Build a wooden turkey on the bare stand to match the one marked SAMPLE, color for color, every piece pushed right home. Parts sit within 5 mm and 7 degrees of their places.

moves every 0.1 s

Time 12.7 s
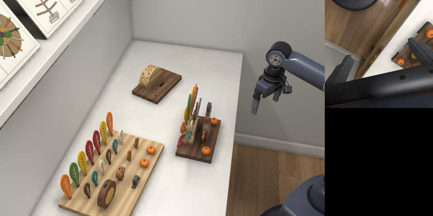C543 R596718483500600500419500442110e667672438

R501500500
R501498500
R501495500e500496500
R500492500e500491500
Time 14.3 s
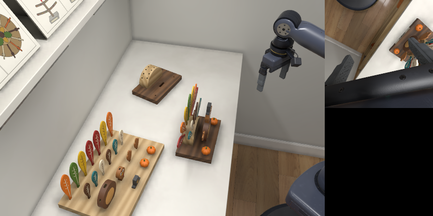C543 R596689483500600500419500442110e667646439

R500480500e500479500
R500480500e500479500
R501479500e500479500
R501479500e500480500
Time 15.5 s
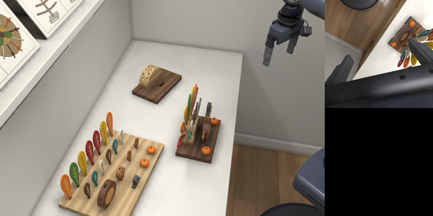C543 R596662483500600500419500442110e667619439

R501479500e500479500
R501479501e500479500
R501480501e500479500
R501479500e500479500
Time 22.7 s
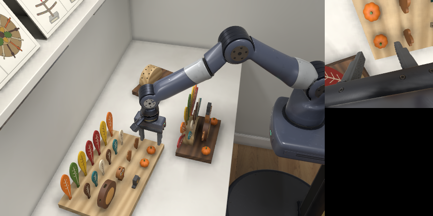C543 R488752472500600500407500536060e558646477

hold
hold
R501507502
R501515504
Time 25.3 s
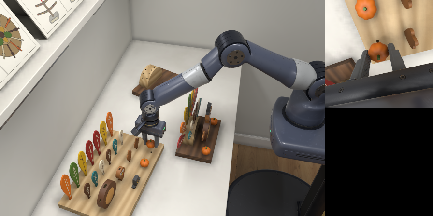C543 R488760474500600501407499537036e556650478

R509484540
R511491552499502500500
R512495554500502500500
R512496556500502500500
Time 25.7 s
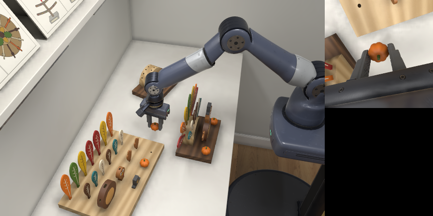C543 R492756494500600501408499539036e559644489

R512497555500502500500
R512498555500503500500
R512498554501503500500
R512498555501503499500
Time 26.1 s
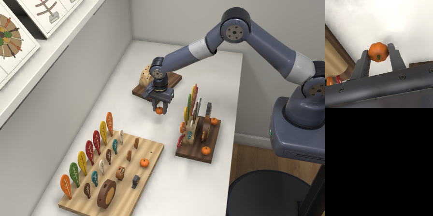C543 R498755521500600501410499543036e561642502

R512499556500503499500
R512500555500503500500
R512499555
R512499555501502500500
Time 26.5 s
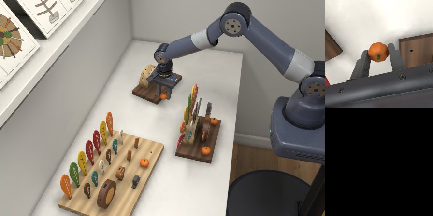C543 R503755542500600501411500546036e564644515

R511500554500503500500
R511501554500503500500
R512500554500503500500
R512500554501503500500
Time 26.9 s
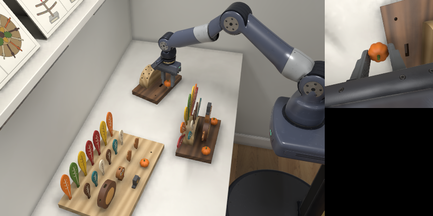C543 R508755568500600500414500550036e567650528

R512501554
R512502554500502500500
R512502554500502500500
R510502547501502500500
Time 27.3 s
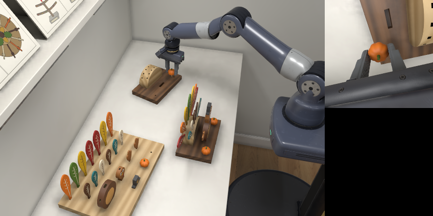C543 R513756592501600500415501553036e571660540

R508502538
R506502527500501500500
R504502517
R503501508
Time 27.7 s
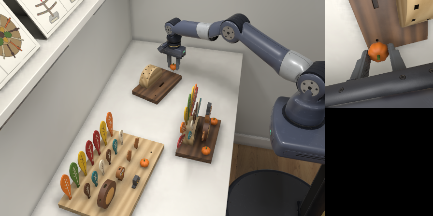C543 R516757602501600500416501554036e573670546

R501499502501500501500
hold
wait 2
R501499499
R501502498
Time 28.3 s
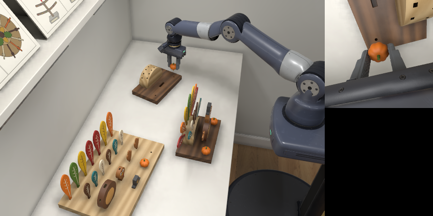C543 R516757602500600501416500554036e573670546

R502507498500501500500
R503512498
R503515498501501500500
R502515498501501500500
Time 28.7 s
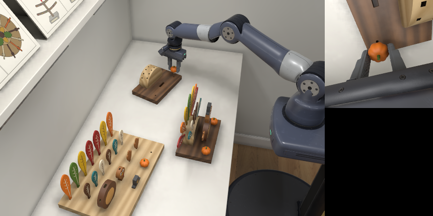C543 R517762602500600501417500555036e573671546

R501512498
R501509499
R501507500
R501507500
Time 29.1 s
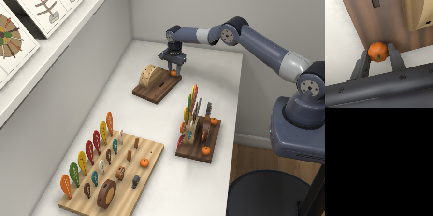C543 R517767601501600502417500556036e572674546

R501507500
R501507500
R501505500
R501504499
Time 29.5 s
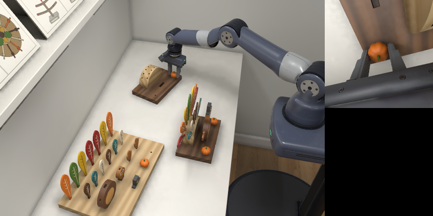C543 R517770601500600502417500556036e572676547

hold
hold
R501502500500500500510
R501501500500500500509
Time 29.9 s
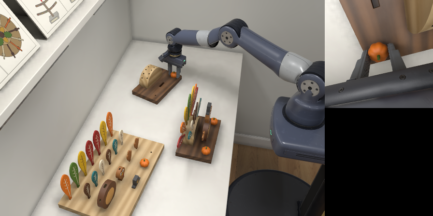C543 R517770601500600502417499556037e572676547

hold
R501497499
R501489499
R501480498500500500515
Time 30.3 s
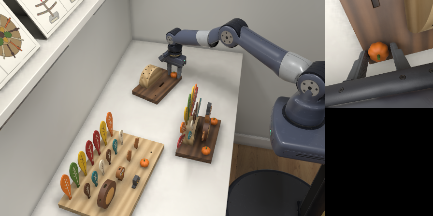C543 R517769601500600502417499556045e572675547

R500471495
R498468488
R494473472
R491481457500499500500
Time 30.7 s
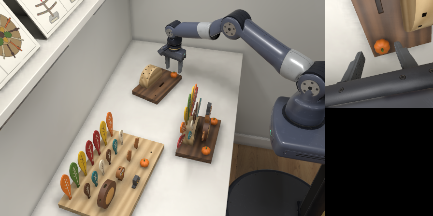C543 R516758598500600502417499556060e572663543

R489486449500498500500
R489489448499498500500
R489490447499498500500
R489491448500498500500
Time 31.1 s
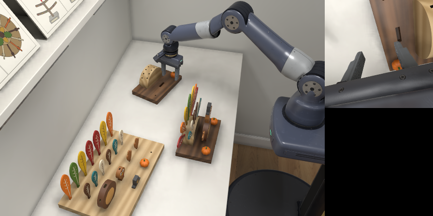C543 R510752573500600501415499553060e569650531

R489491448500498500500
R489492448499497500500
R489493447499497500500
R489493447499498500500
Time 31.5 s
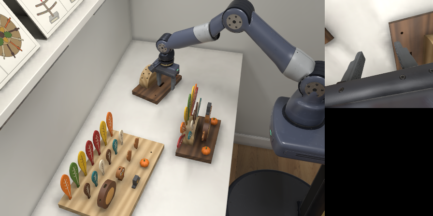C543 R504749551500600501413499550060e567643519

R489494448499498500500
R489494447500497500500
R489495447500497500500
R489495448499497500500
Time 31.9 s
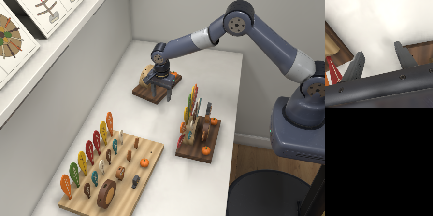C543 R499747528500600501411499547060e565639507

R489497447499497500500
R489497448
R489497448500498500500
R489498447499497500500
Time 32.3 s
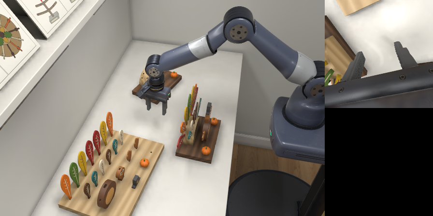C543 R493746505500600501410500543060e562639495

R489499448499497500500
R489501449499498500500
R489502448499498501500
R490504448500498501500
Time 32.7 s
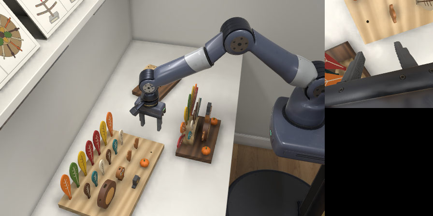C543 R487746483500600500408500540060e559643483

R490507449500498500500
R490511452499498500500
R491515461499498500500
R494517469
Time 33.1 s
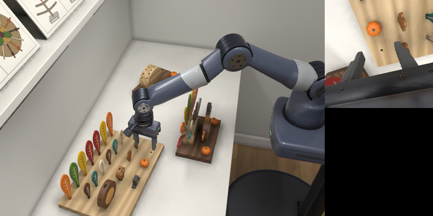C543 R482751462501600500407500537060e556652472

R497516482
R499512492
R500507499
R501501500500499501500
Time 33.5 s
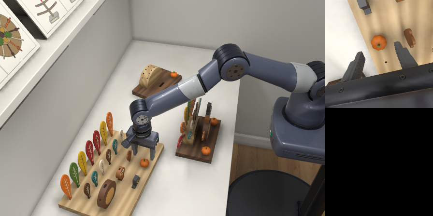C543 R481757457501600500407500537060e554657469

hold
hold
R501507501
R501516502
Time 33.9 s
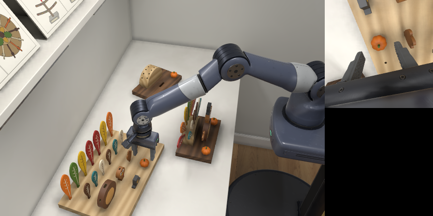C543 R481757457500600500407500536060e554657469

R501522502
R501522502
R502518501501501500500
R501512501
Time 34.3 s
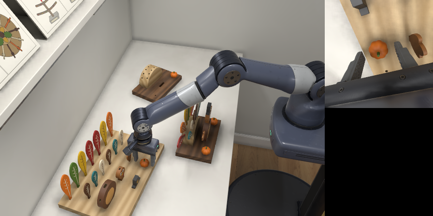C543 R481767457500600501407500537060e552663469

hold
R501501501
R501499500500500501460
R501499500500500501460
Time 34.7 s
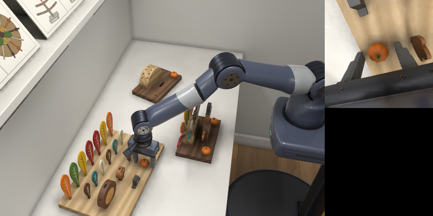C543 R481769457500600501407499537057e552665469

R501499501500499500460
R501499501500499500460
R501499501500500500461
hold
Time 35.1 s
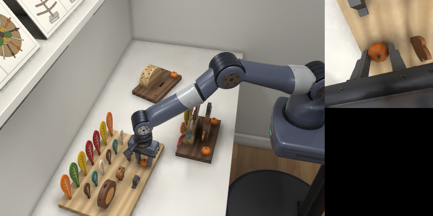C543 R481769457500600501407499536037e552665469

hold
hold
R501491500
R501482500
R501475501
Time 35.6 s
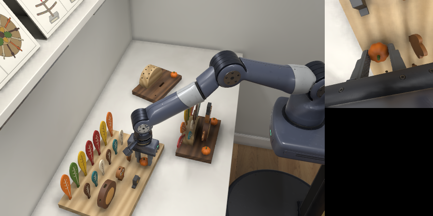C543 R481766457500600501407499536036e552662469

R502472503
R502465512500501500500
R503463523500502500500
R504471537499502500500
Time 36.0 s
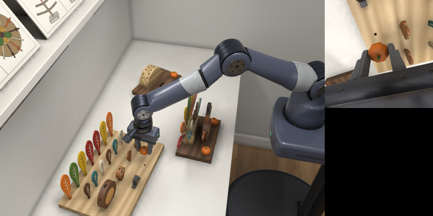C543 R482752462499600501407499538036e556652472

R505482548499502499500
R506491553500503499500
R506495554500503500500
R506499553500503500500
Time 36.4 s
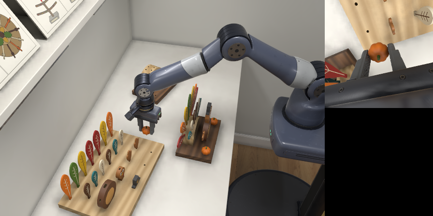C543 R484747484500600500409500541036e558646483

R506502555500503500500
R505504554500503500500
R505505553500503500500
R506506553501504500500
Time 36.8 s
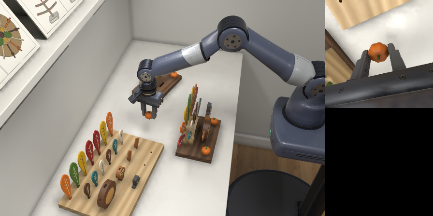C543 R486749507500600500411500545036e558646496

R506508553501504500500
R505509552500503500500
R505509553500503501500
R506510553500503501500
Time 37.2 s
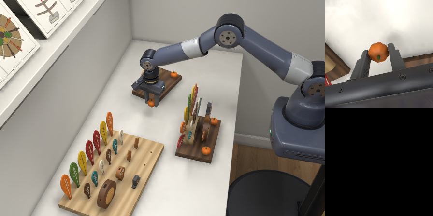C543 R488752527501600500413500549036e558651508

R506511551500503500500
R505512551500503500500
R505512549
R505511544501502500500
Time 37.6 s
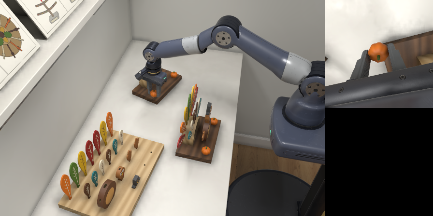C543 R491758552500600500415500553036e559660520

R504510536
R503508525500501500500
R502506515
R501503507
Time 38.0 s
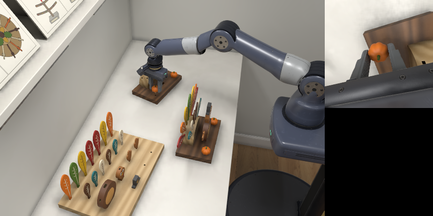C543 R493762564501600500416501555036e560668527

hold
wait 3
R501499499
R500499498
hold
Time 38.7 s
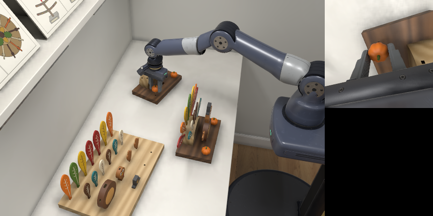C543 R492763564501600500416500555036e559668527

hold
hold
R501503501
R502506501501501500500
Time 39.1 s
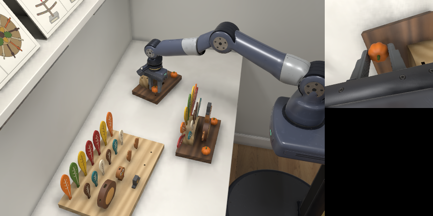C543 R492764564501600500416501555036e559669527

R502507501
R501506500
R501507500
R500507500
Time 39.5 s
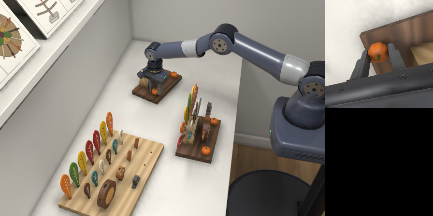C543 R492767564501600501417500555036e559671527

R500508500
R501508500
R501506500
R501504500
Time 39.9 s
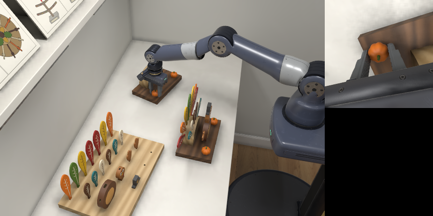C543 R492770564501600501417500555036e558674527

R501503500
hold
hold
R501502500500500500510
R501502500500500500509
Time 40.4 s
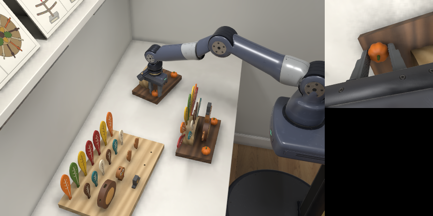C543 R492770564501600501417500555041e558674527

R501500500
R501496500
R501490500
R501483500
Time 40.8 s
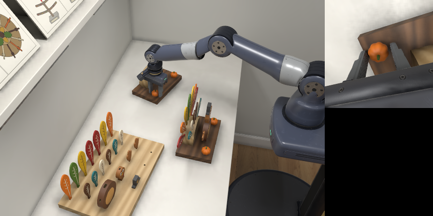C543 R492769564501600501417500555045e559673527

R501474500
R501468499
R500462496500499500500
R499458494500498500500
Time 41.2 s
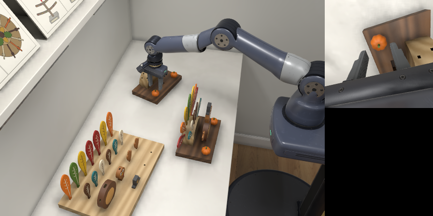C543 R492756564500600501416500555045e560664526

R498462490500498500500
R497472488499498500500
R496482489
R498490492
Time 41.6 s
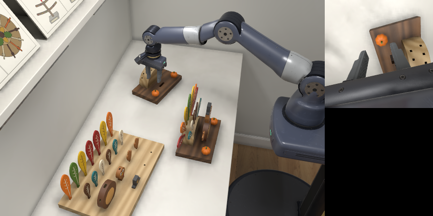C543 R491744560500600500415500553045e561657523

R499495495
hold
R501499500
hold
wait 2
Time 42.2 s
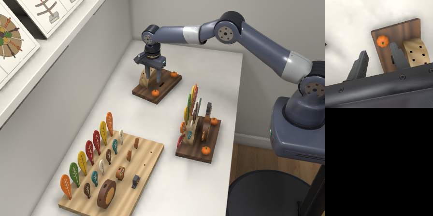C543 R490743558500600500415500553045e561656522

B500502501
B500508501
B501517500
B501527500
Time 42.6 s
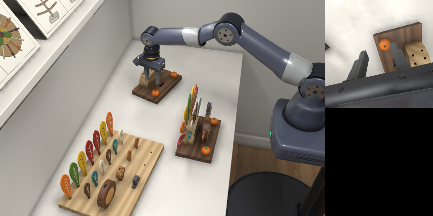C543 R489743554500600500415500553045e560656519

B500536500
B500544500
B500551500
B500558501
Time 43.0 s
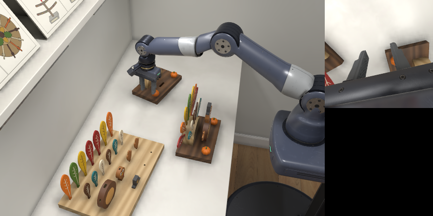C543 R484743534500600500415500553045e556656501

B501562501
B501565500
B501568500
B500570501
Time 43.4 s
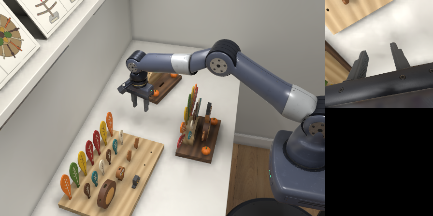C543 R478743510500600500415500552045e549656474

B500570501
B500569500
B501565500
B501562500
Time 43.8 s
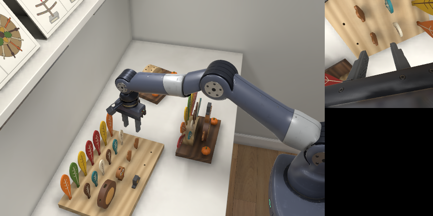C543 R469743478500600500415500552045e542656445

B501557501
B500550501
B500544500
B500536500
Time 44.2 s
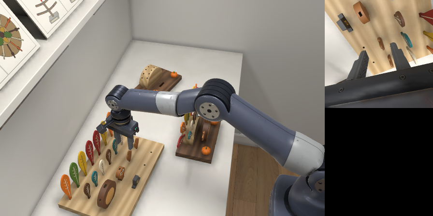C543 R464743457500600500415500552045e536656423

B500527500
B500518500
B500509500
hold
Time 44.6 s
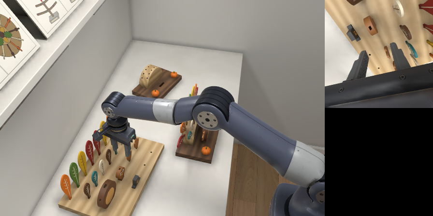C543 R463743450500600500415500552045e534656415

hold
hold
hold
R498499492500499500500
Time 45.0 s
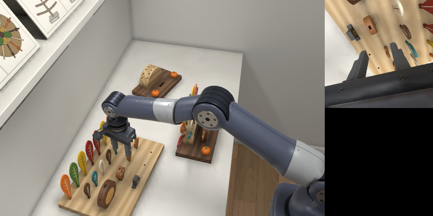C543 R463743450500600500415500552045e534656415

R494498482500498500500
R489497469500496500500
R486497459500494500500
R484497454500492500500
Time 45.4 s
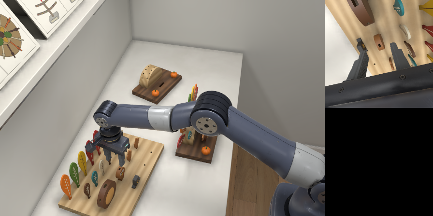C543 R458742439501600500412500547045e532655408

R484498454500492501500
R486499460500493501500
R489500466499495500500
R493502477499497500500
